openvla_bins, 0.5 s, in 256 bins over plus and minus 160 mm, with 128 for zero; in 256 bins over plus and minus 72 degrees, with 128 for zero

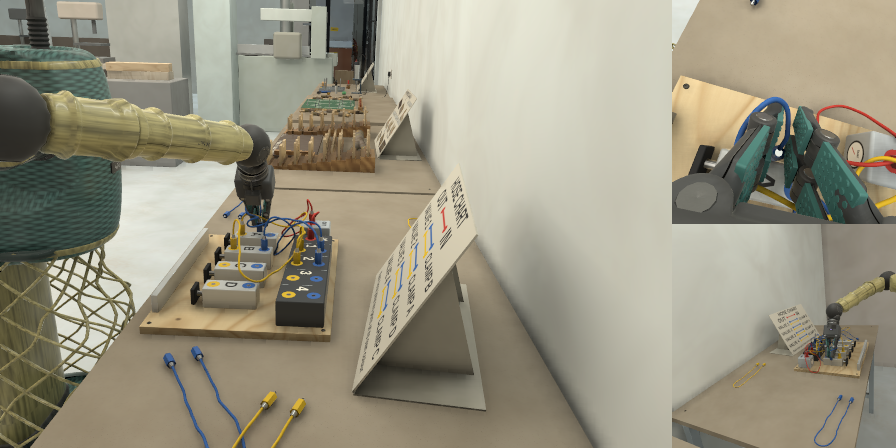R -179 -24 1296, -1 59 81, 100 4 -2, 13. Base. Camera 501, 3 -94 -33

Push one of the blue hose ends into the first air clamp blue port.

135 111 115 127 139 131 16 128 128 128
